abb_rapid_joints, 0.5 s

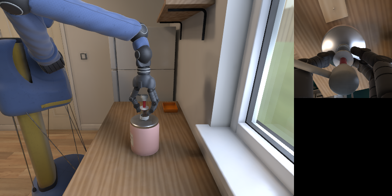R joints 21 120 -34 109 -71 23 151, 418 -799 223, -1 0 -100, 61 -80 0, 35, tips 0 -30 177, 15 27 178, -15 28 178. Torso joints 627. Base. Camera 55 -1435 548, 48 81 -34, 86 -52 -1
MoveAbsJ [21.0,120.4,-33.8,109.3,-71.5,23.0,151.4], vmax, fine, tool0;
g_MoveTo 35.4;
Set_thumb [0.0,-30.4,176.6];
Set_index [15.2,27.3,178.2];
Set_middle [-15.2,27.8,178.2];
Set_torso [626.7];
Set_base [0.0,0.0,0.0];

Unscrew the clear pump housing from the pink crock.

MoveAbsJ [16.7,124.0,-34.7,109.9,-65.3,25.2,101.4], vmax, fine, tool0;
g_MoveTo 15.5;
Set_thumb [0.0,-0.4,164.6];
Set_index [15.2,4.9,170.1];
Set_middle [-15.2,4.9,170.1];
